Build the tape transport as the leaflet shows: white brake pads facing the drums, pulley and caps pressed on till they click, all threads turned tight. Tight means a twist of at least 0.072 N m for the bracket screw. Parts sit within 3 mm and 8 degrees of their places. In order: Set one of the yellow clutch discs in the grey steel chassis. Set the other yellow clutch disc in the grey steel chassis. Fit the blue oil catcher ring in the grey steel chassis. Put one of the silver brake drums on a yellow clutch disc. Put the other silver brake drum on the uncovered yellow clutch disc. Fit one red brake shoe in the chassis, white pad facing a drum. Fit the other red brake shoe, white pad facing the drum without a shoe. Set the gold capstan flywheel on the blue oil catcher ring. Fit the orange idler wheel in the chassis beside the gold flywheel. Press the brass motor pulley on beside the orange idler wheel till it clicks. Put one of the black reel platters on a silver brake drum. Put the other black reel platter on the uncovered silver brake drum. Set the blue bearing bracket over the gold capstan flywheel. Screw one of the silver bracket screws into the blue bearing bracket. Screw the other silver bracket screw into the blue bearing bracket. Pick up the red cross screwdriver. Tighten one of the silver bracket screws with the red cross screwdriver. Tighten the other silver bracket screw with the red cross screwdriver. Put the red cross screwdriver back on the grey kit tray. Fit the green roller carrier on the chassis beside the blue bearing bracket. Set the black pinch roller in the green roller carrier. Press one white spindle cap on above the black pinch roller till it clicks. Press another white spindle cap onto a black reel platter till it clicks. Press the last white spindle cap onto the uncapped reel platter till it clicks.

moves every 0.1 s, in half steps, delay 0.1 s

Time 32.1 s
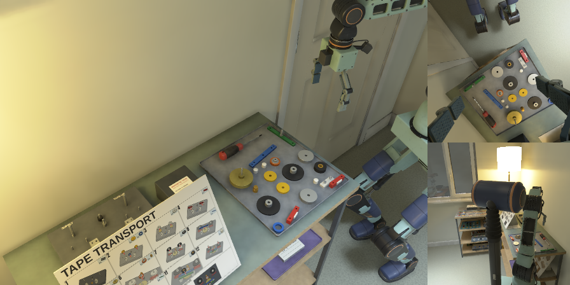C544 R587691501501600500535500406138e672620520

hold
E508503
E530511
E561521
E593533
E621543
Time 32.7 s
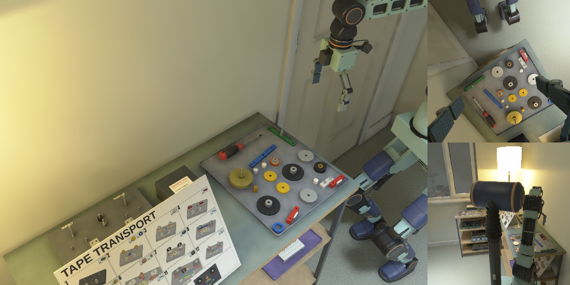C544 R587691501501600500535500406138e672620520

E639549
E647552
E642550
E626545
E600535
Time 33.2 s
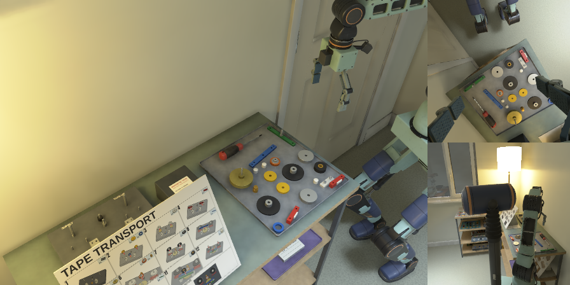C544 R587691501501600500535500406138e672620520

E566523
hold
hold
hold
hold
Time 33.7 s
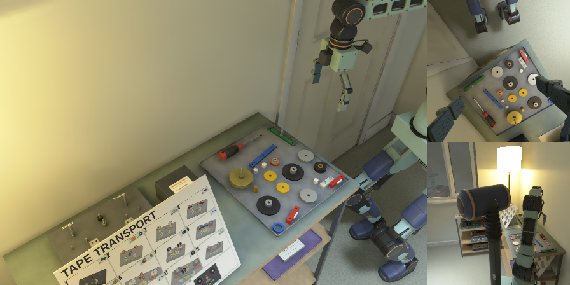C544 R587691501501600500535500406138e672620520

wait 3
E491499
E469494
E438488
E406481
E379476
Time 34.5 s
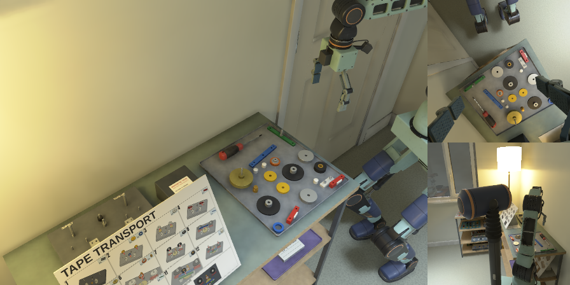C544 R587691501501600500535500406138e672620520

E362472
E356471
E364473
E383477
E412482
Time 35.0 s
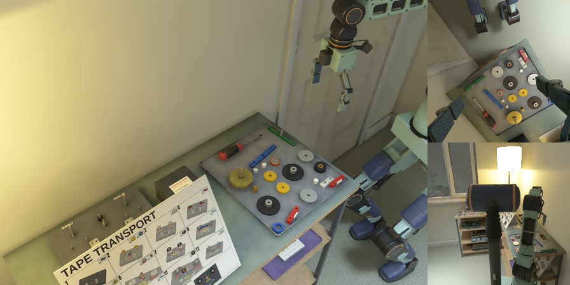C544 R587691501501600500535500406138e672620520

E447489
hold
hold
hold
hold
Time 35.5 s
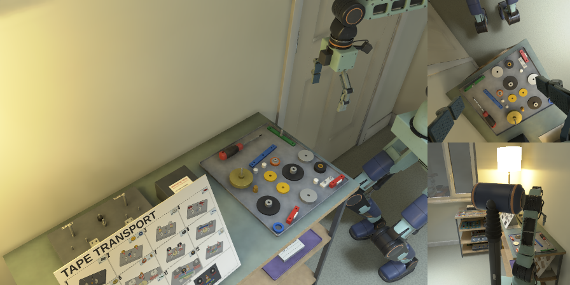C544 R587691501501600500535500406138e672620520

hold
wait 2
R500492500e500492500
R500480500e500480500
R500466500e500466500
R500454500e500458500
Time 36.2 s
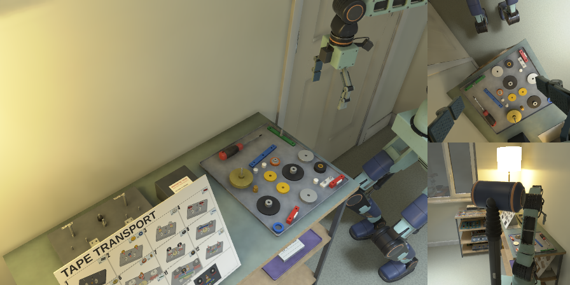C544 R587687500501600500535500406138e672616520

R500446500e500458500
R500452500e500460500
R500460500e500460500
R500464500e500460500
R500462500e500460500
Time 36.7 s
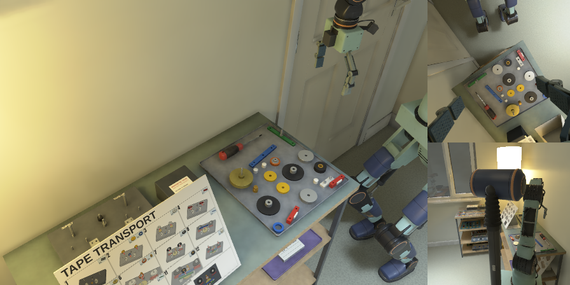C544 R587674501501600500535500406138e672605520

R500460500e500460500
R500460500e500460500
R500460500e500460500
R500460500e500460500
R500464500e500460500
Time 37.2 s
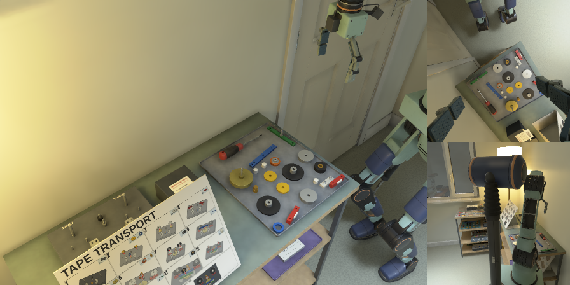C544 R587663501501600500535500406138e672594520

R500470500e500458500
R500482500e500470500
hold
hold
hold
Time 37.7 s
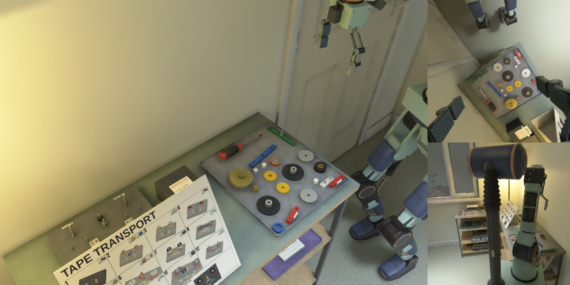C544 R587659501501600500535500406138e672588520

hold
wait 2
B500503500
B500507500
B500511500
B499514500
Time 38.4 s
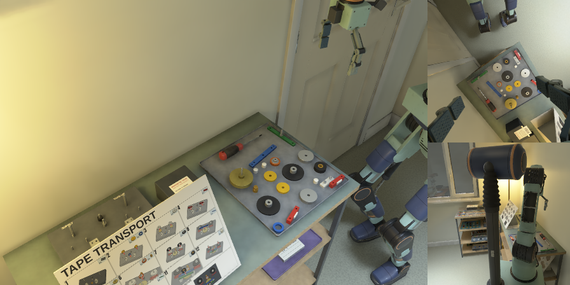C544 R588659499501600500535500406138e673588518

B499517500
B499521500
B500524500
B499526500
B499528500
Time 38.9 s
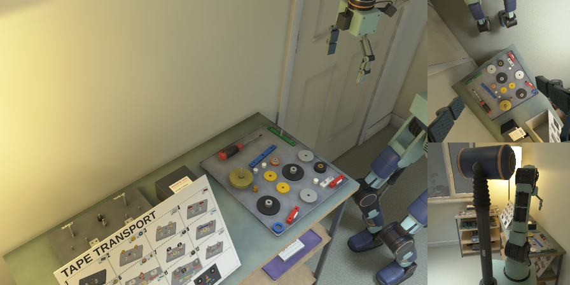C544 R592659488501600500535500406138e678588507

B499531500
B499533500
B499536500
B499537500
B499537500
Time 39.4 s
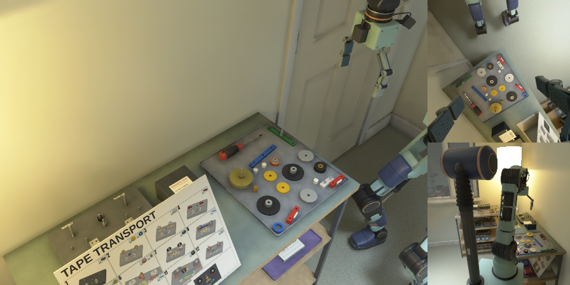C544 R599659472501600500535500406138e685588490

B499538500
B499538500
B499538500
B498538499
B498538499
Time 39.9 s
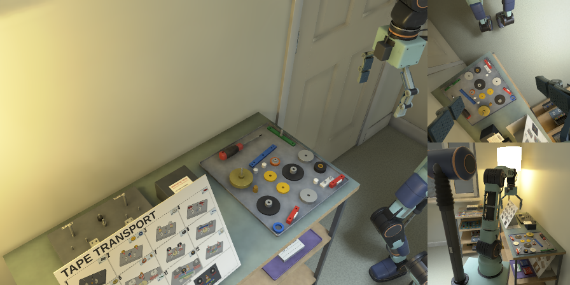C544 R607659452501600500535500406138e693588470

B499536500
B499534500
B499533500
B499531500
B499529500
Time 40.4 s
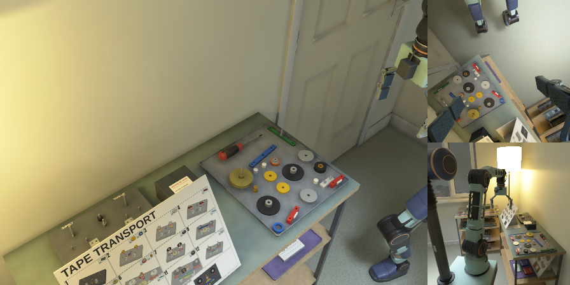C544 R614659435501600500535500406138e700588453

B499526500
B499523500
B500520500
B500517500
B500514500
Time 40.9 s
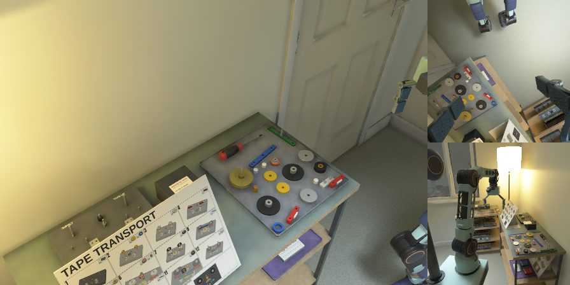C544 R619659423501600500535500406138e705588442

B499510500
B499506500
hold
B501501499
B502502498
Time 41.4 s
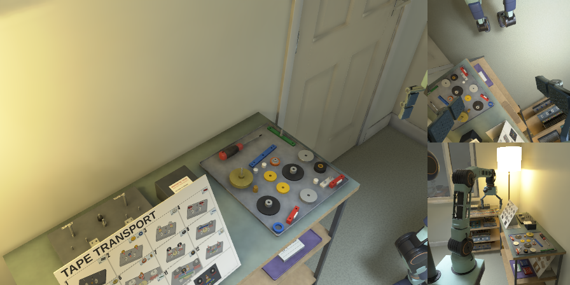C544 R621659419501600500535500406138e706588439

B503504497
B504506496
B505508494
B506509493
B507511491
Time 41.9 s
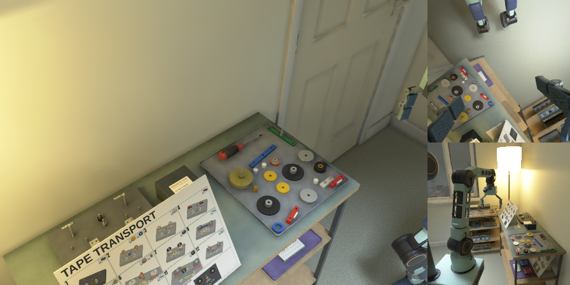C544 R619659418501600500533500406138e705588436

B509512490
B510514489
B511515488
B512517486
B513518485
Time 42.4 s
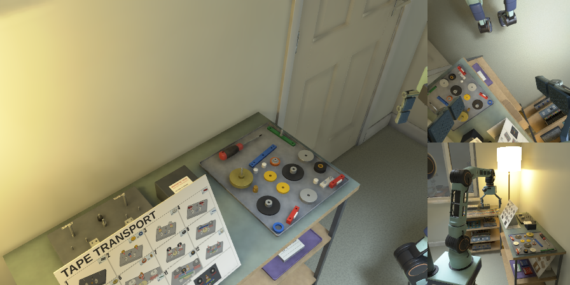C544 R616659414501600500529500404138e702588428

B514520483
B515521482
B516522482
B517524481
B518526479
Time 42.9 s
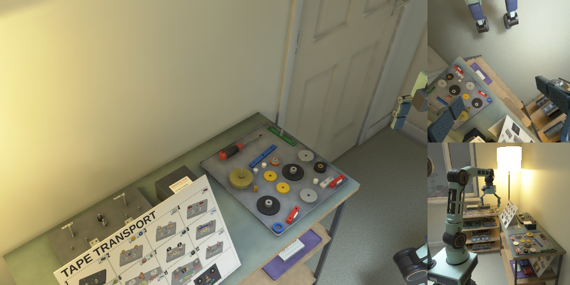C544 R610659408501600500523500403138e697588416

B519527478
B520528477
B521529476
B522530475
B522531474
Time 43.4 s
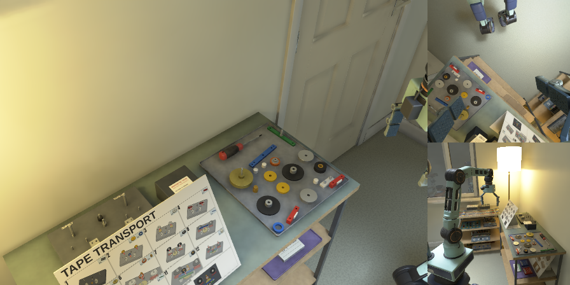C544 R602659401501600500514500401138e689588401

B523532473
B524533472
B525533472
B525535472
B525536471
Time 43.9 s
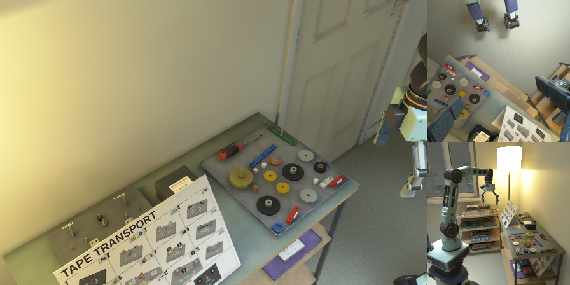C544 R592659394501600500504500400138e678588385

B526536470
B528537469
B528538469
B527538469
B528538468
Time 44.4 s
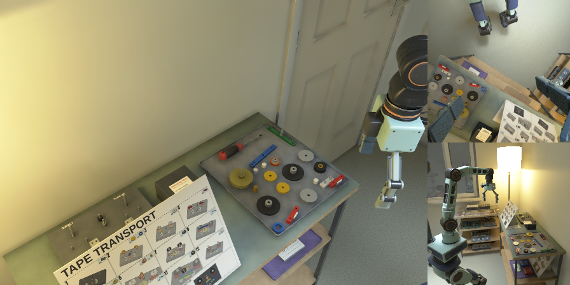C544 R579659387501600500492500400138e664588368

B529538468
B529539467
B529540467
B529540467
B529539467
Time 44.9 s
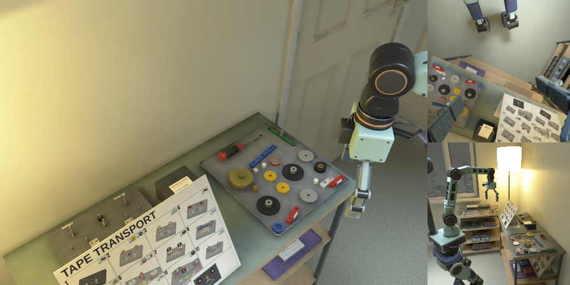C544 R566659382500600500480500402138e647588352

B529540466
B529539467
B529540467
B529539468
B529540467
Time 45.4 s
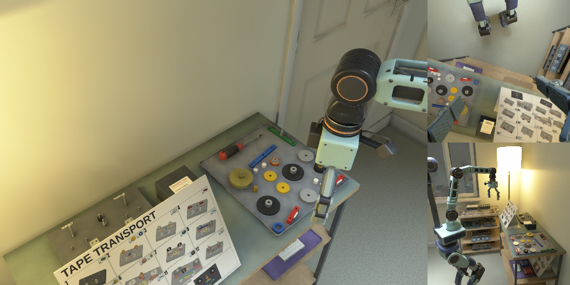C544 R551659378500600499468500405138e627588338

B528539468
B528538468
B528538468
B527538469
B527538469
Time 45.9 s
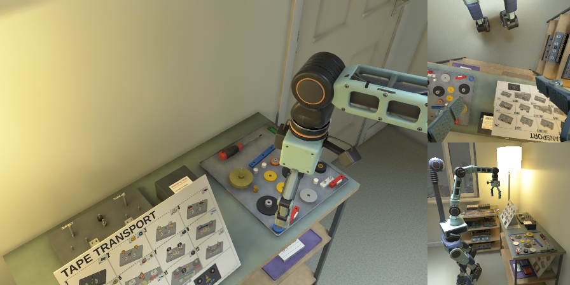C544 R536659376500600499456500410138e607588327

B527537470
B527536470
B526535470
B525534471
B524534472
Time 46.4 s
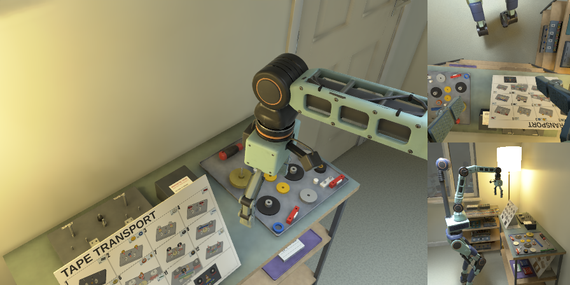C544 R522659376500600499446500416138e588588319

B524533473
B523532474
B522531475
B521530475
B521528476
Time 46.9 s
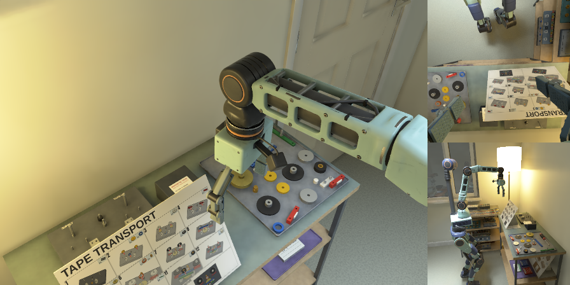C544 R510659377500600499438500422138e570588314

B520527478
B519526479
B517525479
B517523480
B516522482
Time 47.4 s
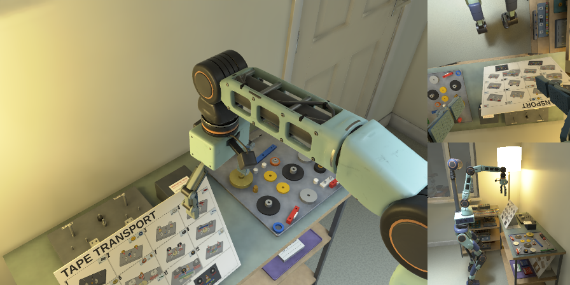C544 R500659379500600499431500427138e555588311

B515521483
B513519484
R500500500 B512517486
B512516487
B511515488
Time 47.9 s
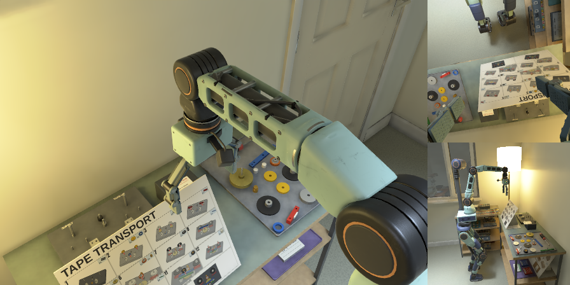C544 R493659381500600499427500432138e544588310

B509513489
B508512490
B507510492
B506508493
B504507494
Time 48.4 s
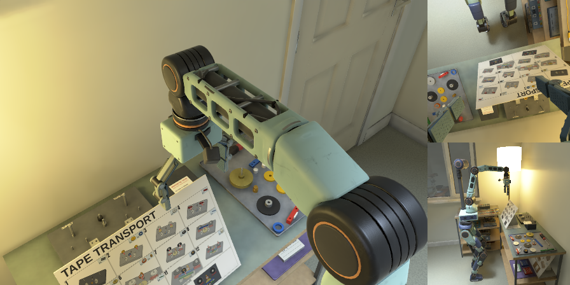C544 R489659383500600499425500434138e537588310

B503505496
B502503498
hold
hold
hold
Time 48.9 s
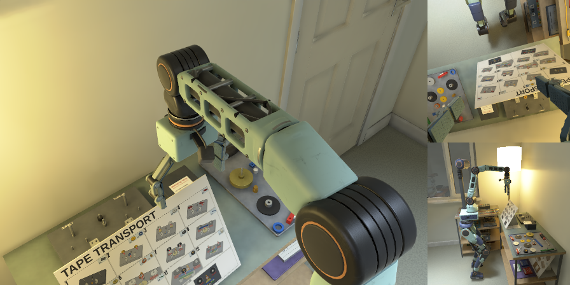C544 R488659383500600499424500435138e536588310

B505499500
B518496500
B533493500
B544491500
B545490500
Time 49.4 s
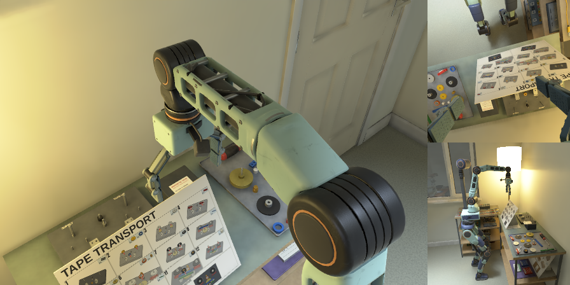C544 R483659392500600500424500435138e530588321

B538492500
B523495500
hold
hold
hold
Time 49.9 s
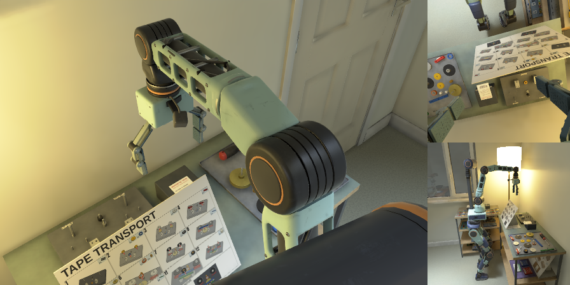C544 R476659405500600499424500435138e524588331

hold
hold
hold
R507500508500500500460
R518502519500500500460
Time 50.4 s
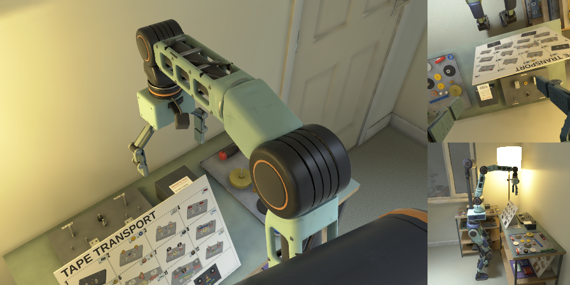C544 R477659404500600499424500435138e524588331

R534522536500500500460
R549544551500500500460
R557556559500500500460
R559558562500502500460
R560558561502502501466
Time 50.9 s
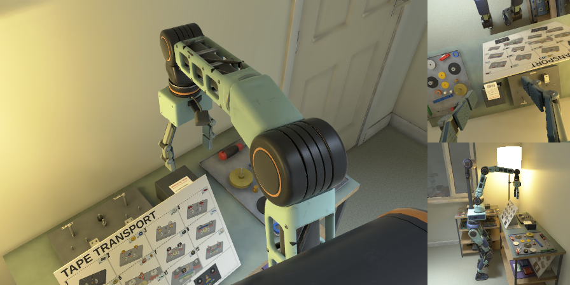C544 R488668416500600499424499435081e525590339

R560558561
R558558560
R558560562501500498500
R556560561
R557562559
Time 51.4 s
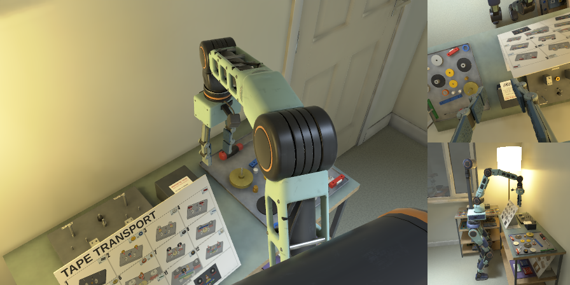C544 R504685433500600499423499436054e527596353

R557566557
R554568555
R552570555
R550570554
R551574552
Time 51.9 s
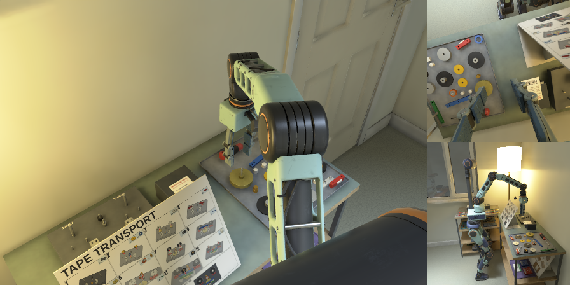C544 R519703449500600499423499436054e530607369

R549574551503502499500
R549572551
R551574552
R551574552
R549574551
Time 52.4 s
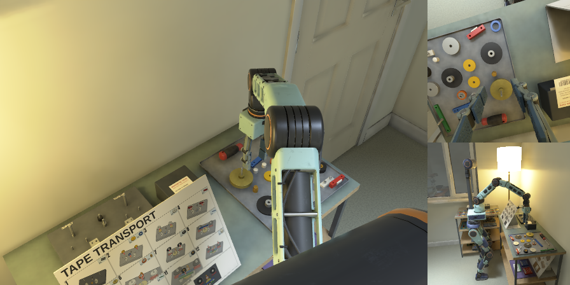C544 R533724463500600499423500436054e535623384

R549574551
R547574550
R542568543
R532562535
R520546523
